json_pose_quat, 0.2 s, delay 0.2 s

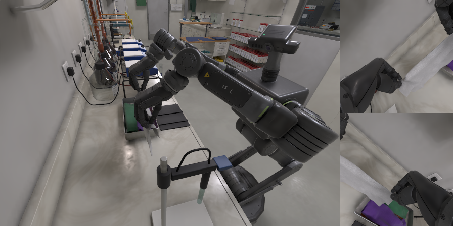R 631 -72 229, 8 1 -100, 99 8 8, 0, tips 16 36 125, 22 49 125, 5 47 125, -13 47 122, -28 49 109. L 629 145 228, 9 -1 -100, -98 16 -9, 0, tips 14 -35 125, 22 -48 125, 4 -48 125, -12 -47 121, -27 -49 109. Base. Camera 675 561 547, -23 -79 -57, -96 26 2
{"right": {"position": [0.631, -0.072, 0.229], "rotation": [0.029, 0.678, 0.733, 0.031], "gripper": 0.000, "thumb": [0.016, 0.036, 0.125], "index": [0.022, 0.049, 0.125], "middle": [0.005, 0.047, 0.125], "ring": [-0.013, 0.047, 0.122], "little": [-0.028, 0.049, 0.109]}, "left": {"position": [0.629, 0.145, 0.228], "rotation": [0.030, -0.646, 0.762, -0.033], "gripper": 0.000, "thumb": [0.014, -0.035, 0.125], "index": [0.022, -0.048, 0.125], "middle": [0.004, -0.048, 0.125], "ring": [-0.012, -0.047, 0.121], "little": [-0.027, -0.049, 0.109]}, "base": [0.000, 0.000, 0.000]}

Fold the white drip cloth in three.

{"right": {"position": [0.647, -0.126, 0.229], "rotation": [0.032, 0.679, 0.733, 0.035], "thumb": [0.017, 0.050, 0.121], "index": [0.020, 0.041, 0.122], "middle": [0.004, 0.045, 0.124], "ring": [-0.013, 0.048, 0.122]}, "left": {"position": [0.646, 0.092, 0.229], "rotation": [0.033, -0.643, 0.764, -0.043], "thumb": [0.016, -0.049, 0.120], "index": [0.020, -0.041, 0.122], "middle": [0.005, -0.046, 0.123], "little": [-0.028, -0.048, 0.109]}}
